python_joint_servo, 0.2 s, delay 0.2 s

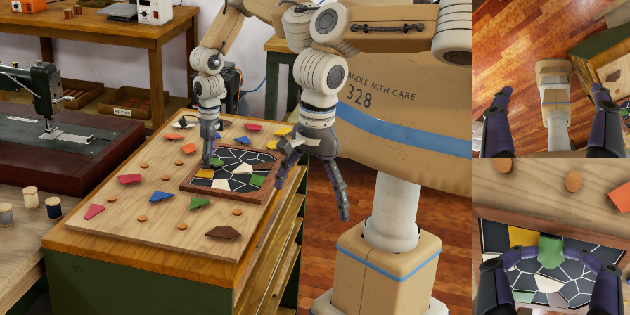R joints 67 111 -122 108 -37 -7 -138, 54 -582 43, -1 0 -100, -77 -64 0, 36, tips 0 -27 130, 0 25 130. L joints 121 -7 -105 87 -73 32 -85, 346 18 304, 0 0 -100, 0 -100 0, 126, tips 0 75 146, 0 -74 147. Torso joints 630. Base. Camera 1090 588 853, -62 -64 -45, -72 69 1
right.servo_j([1.175, 1.944, -2.131, 1.893, -0.638, -0.121, -2.416])
right.gripper.move(0.036)
right.move_thumb(0.000, -0.027, 0.130)
right.move_index(0.000, 0.025, 0.130)
left.servo_j([2.116, -0.120, -1.824, 1.524, -1.271, 0.552, -1.482])
left.gripper.move(0.126)
left.move_thumb(0.000, 0.075, 0.146)
left.move_index(0.000, -0.074, 0.147)
torso.move(0.630)
base.move(0.000, 0.000, 0.000)

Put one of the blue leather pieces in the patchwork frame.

right.servo_j([1.178, 1.915, -2.174, 1.871, -0.595, -0.122, -2.413])
right.gripper.move(0.035)
right.move_thumb(0.000, -0.026, 0.130)
